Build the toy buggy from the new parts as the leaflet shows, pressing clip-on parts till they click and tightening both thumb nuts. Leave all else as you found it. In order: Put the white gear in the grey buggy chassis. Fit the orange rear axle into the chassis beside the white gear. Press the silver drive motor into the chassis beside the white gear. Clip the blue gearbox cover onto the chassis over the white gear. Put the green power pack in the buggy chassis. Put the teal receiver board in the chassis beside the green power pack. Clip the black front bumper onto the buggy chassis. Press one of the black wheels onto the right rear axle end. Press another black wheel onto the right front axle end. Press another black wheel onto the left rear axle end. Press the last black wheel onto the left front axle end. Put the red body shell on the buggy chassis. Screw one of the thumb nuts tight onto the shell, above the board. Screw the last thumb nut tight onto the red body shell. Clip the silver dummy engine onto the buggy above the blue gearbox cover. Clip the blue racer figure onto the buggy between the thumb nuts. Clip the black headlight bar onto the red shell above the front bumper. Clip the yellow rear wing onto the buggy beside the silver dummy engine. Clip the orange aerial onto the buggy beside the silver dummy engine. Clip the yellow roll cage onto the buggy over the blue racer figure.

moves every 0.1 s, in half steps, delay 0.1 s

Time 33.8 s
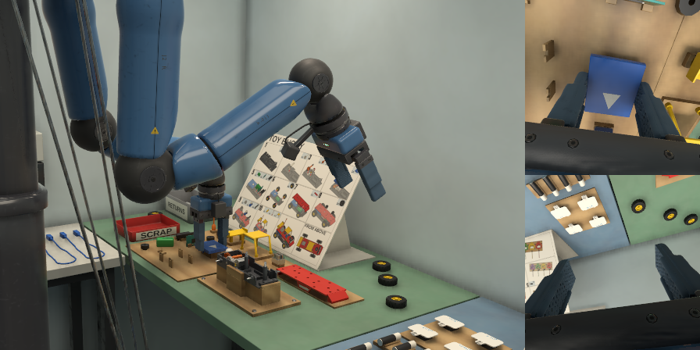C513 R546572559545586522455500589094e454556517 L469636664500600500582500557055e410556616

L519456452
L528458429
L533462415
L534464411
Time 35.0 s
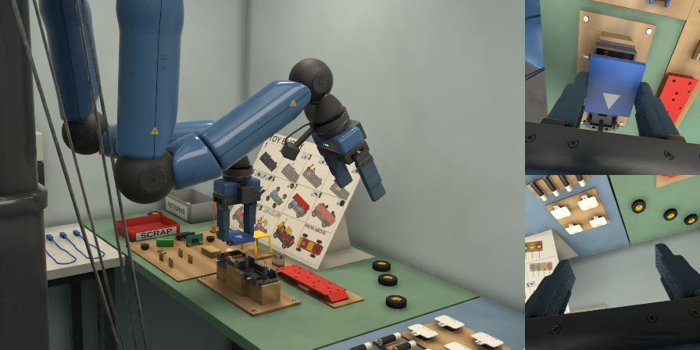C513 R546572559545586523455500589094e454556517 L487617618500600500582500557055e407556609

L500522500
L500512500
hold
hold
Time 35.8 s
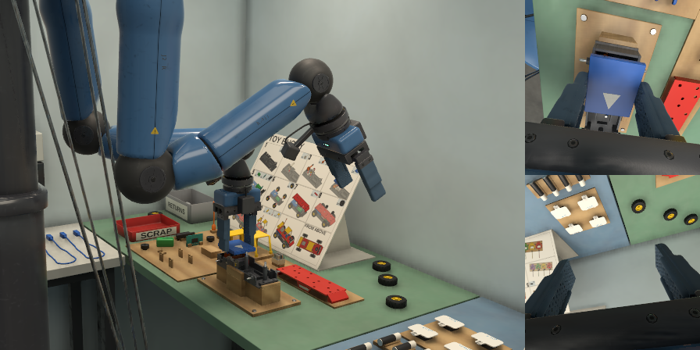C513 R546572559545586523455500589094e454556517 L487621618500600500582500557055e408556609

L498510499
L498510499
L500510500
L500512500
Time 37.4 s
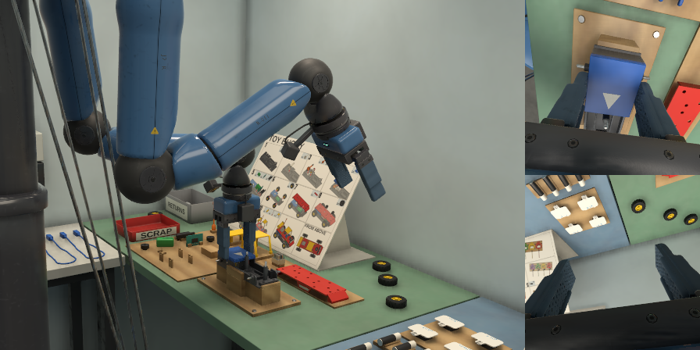C513 R546571559545586523455500589094e454556517 L487626618500600500582500558055e408556609

L501502498500500500510
L501502498500500500509
hold
hold
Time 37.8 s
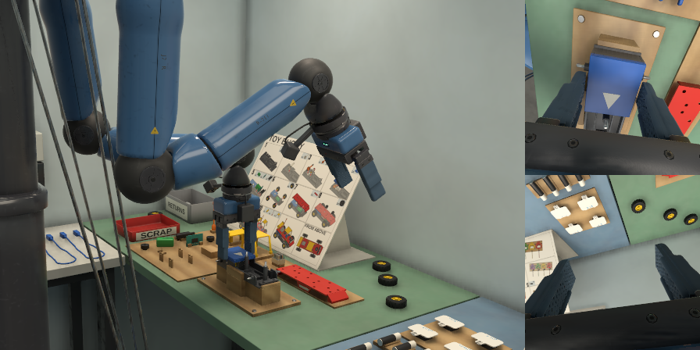C513 R546572559545586522455500589094e454556517 L487626618500600500582499558065e408556609

hold
hold
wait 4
L497500500
hold
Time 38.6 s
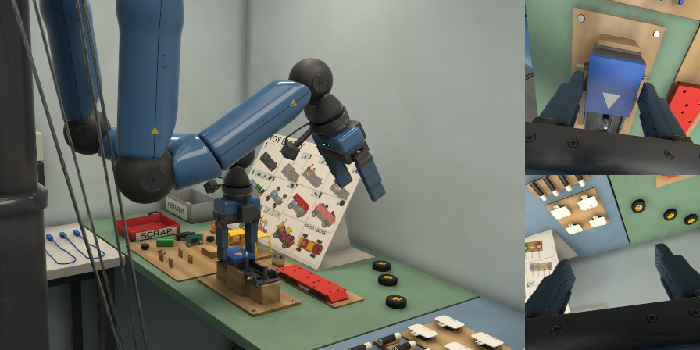C513 R546572559545586523455500589094e454556517 L487626618500600500582500558064e408556609

hold
L498482499
L496466502500498500500
L482468521500490500500
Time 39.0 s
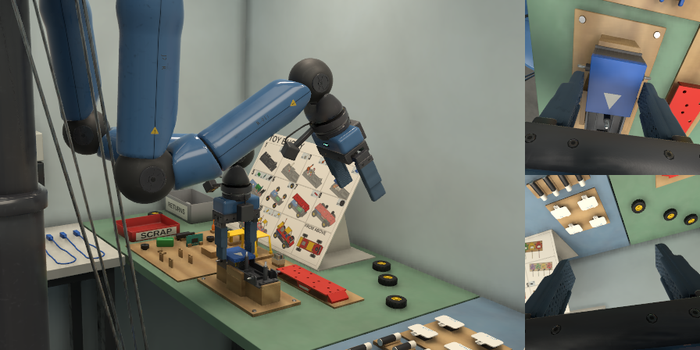C513 R546572559545586523455500589094e454556517 L487624618500600500582499558064e407556609

L465480544499480502476
L451494563499468502500
L439506575500460500500
L436514579500456500500
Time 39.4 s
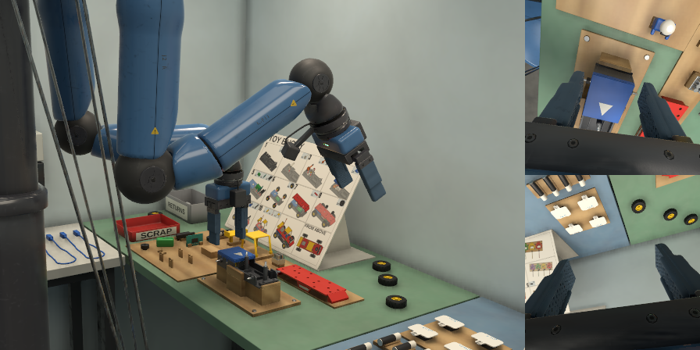C513 R546572559545586523455500589094e454556517 L480620627500600500572500569064e402556609

L435514581502456501500
L435512581502456501500
L438514581502456501500
L438514581502456501500
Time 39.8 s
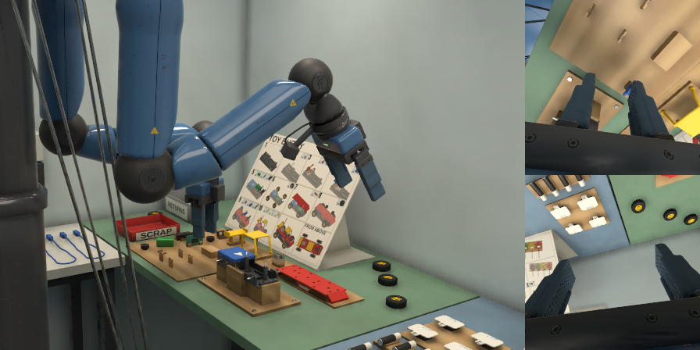C513 R546572559545586523455500589094e454556517 L465622645500600499545501589040e396556606

L435514581502456501500
L434514583502456501500
L436514582502458501500
L438512581502458501500
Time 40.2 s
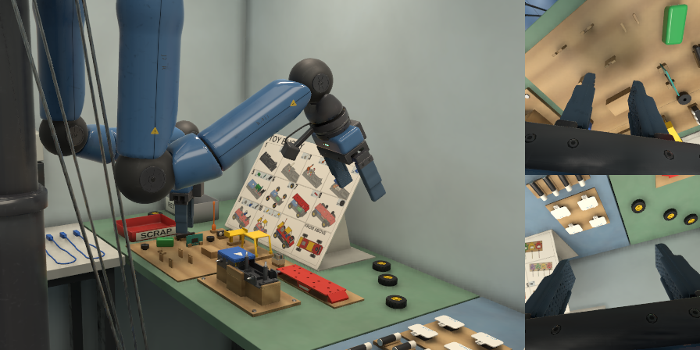C513 R546572559545586523455500589094e454556517 L451626663501600499513501599040e397556605

L441514576503460502500
L458526553503472502500
L479532529502486501500
L492520511
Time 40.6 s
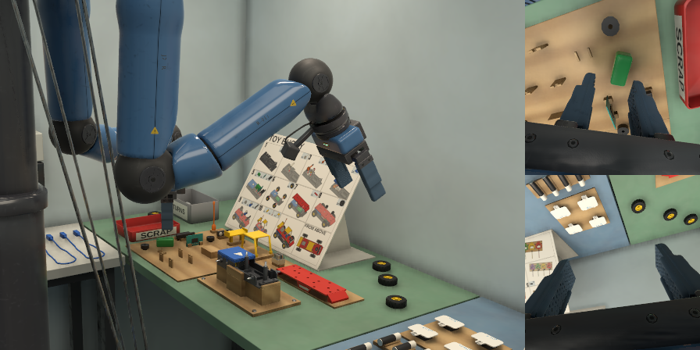C513 R546572559545586523455500589094e454556517 L439630678500600500485501599040e401556609

L498506503
hold
hold
L502512501500508500500
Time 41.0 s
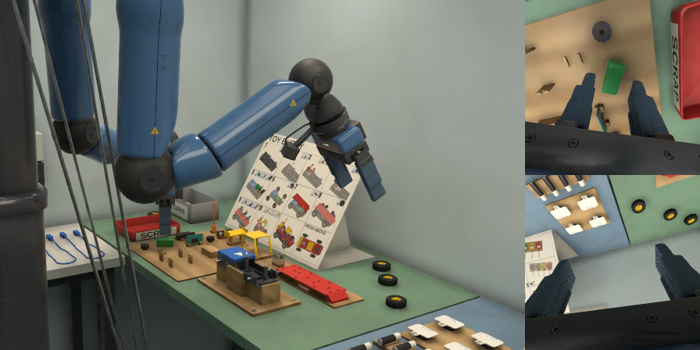C513 R546572559545586523455500589094e454556517 L438632679500600500483500599040e401556610

L502526501500514500500
L500530500
L500526500
L500514500
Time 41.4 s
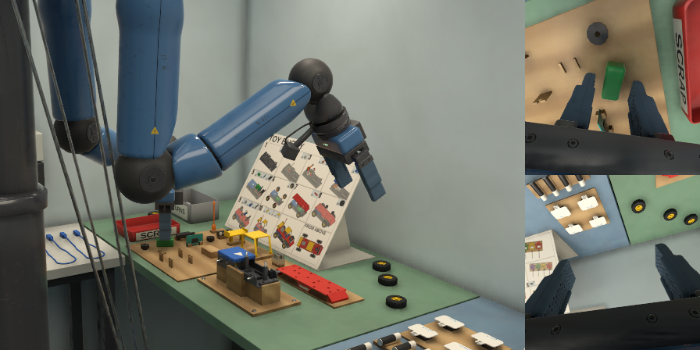C513 R546572559545586523455500589094e454556517 L438637679500600500489500599040e402556612

hold
hold
L498500499500502500460
hold
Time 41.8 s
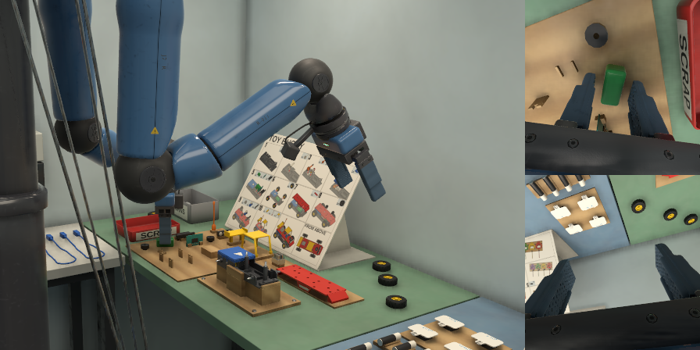C513 R546572559545586523455500589094e454556517 L438639679500600500489500599040e402556612

hold
hold
hold
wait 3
L500480500
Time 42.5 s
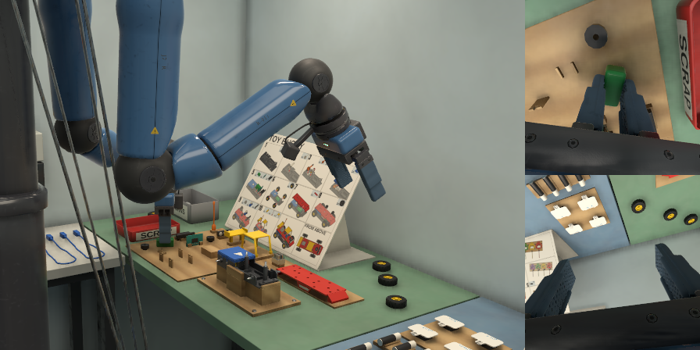C513 R546572559545586523455500589094e454556517 L438639679500600500490500600021e402556612

L505462496
L522460474500510500500
L538464449500520500500
L553468429500528500500
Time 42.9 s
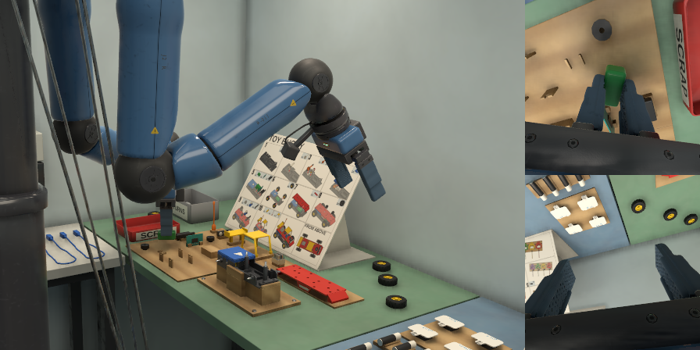C513 R546572559545586522455501589094e454556517 L440633677500600500493500600021e401556610

L561474421500532500500
L564478418498534499500
L566478417498534499500
L566480417498534499500
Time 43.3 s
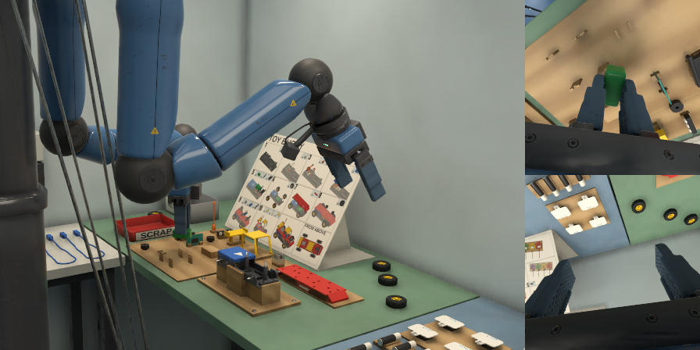C513 R546572559545586522455500589094e454556516 L453627660500600501516499599021e397556605

L565478416498534499500
L565478416498534499500
L566478417497534500500
L566478417497534500500
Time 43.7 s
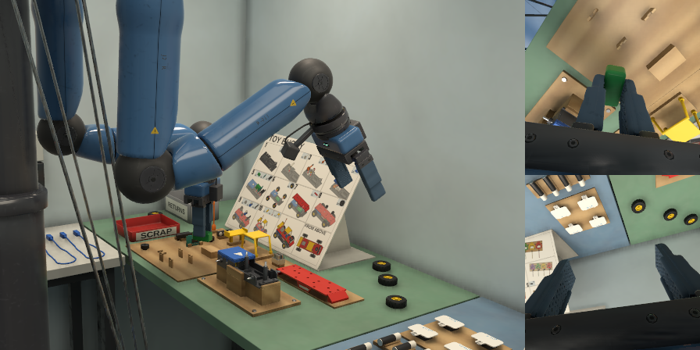C513 R546572559545586522455501589094e454556517 L467622641500600501541499591021e396556606

L566478417498534499500
L566478417498534499500
L568476416498534499500
L568476416498534499500
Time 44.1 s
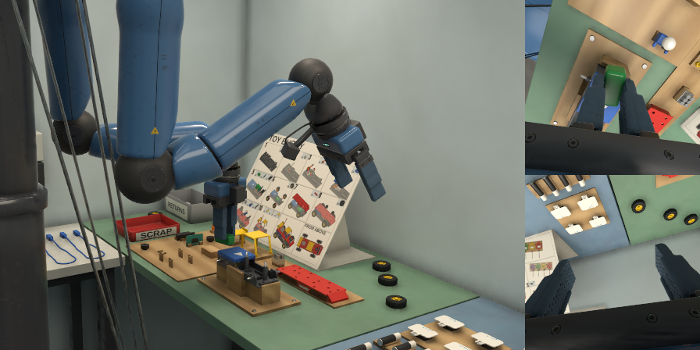C513 R546572559545586522455501589094e454556517 L482617623500600501564500577021e403556609

L564480421497532500500
L552498437497526500500
L536518455500516500500
L518532476500508500500
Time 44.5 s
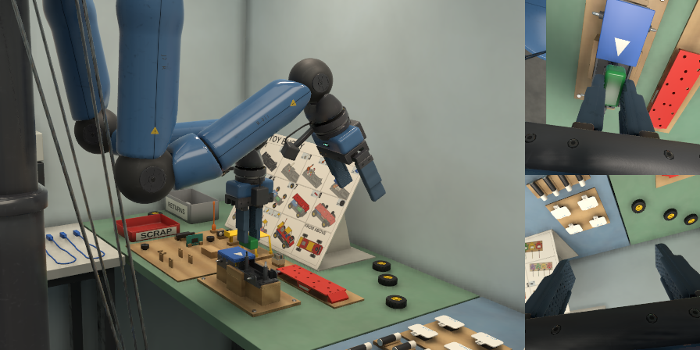C513 R546572559545586522455500589094e454556517 L495614606500600500580500560021e415555608

L506538492
L500534500
L499522502
L500510500
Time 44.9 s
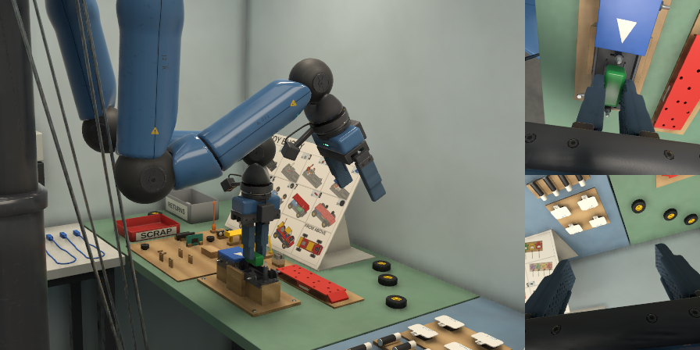C513 R546572559545586522455500589094e454556517 L497622603499600500582501557021e418555607

L500504500
hold
hold
hold
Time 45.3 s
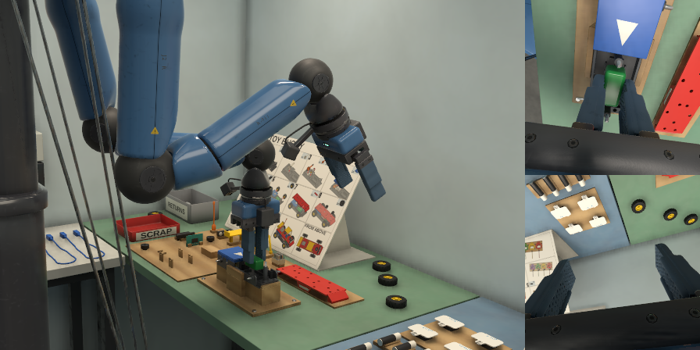C513 R546572559545586523455500589094e454556517 L497623603499600500582500557021e418555607

L500504500
L502508501
L502510501
L500510500
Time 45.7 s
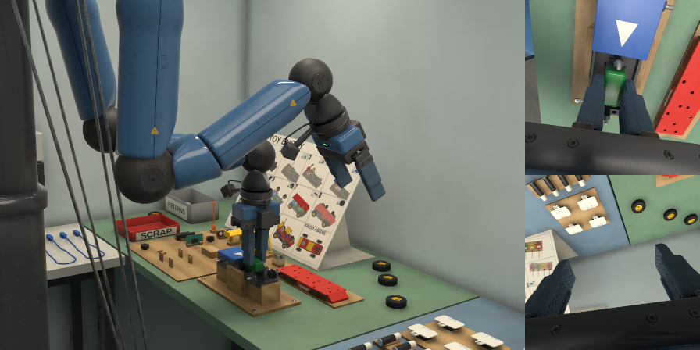C513 R546572559545586523455500589094e454556517 L497625603499600500582500557021e419554607

L500510500
L500510500
L500510500
L500510500
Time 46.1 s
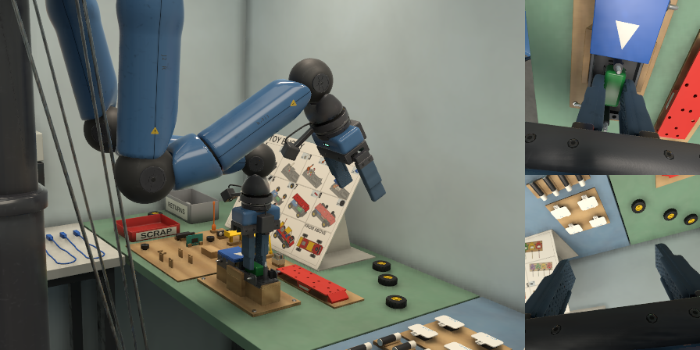C513 R546572559545586523455500589094e454556517 L497627603499600500582500557021e419554607

L500506500
hold
hold
L500500500501502498510
L500500500500502500507
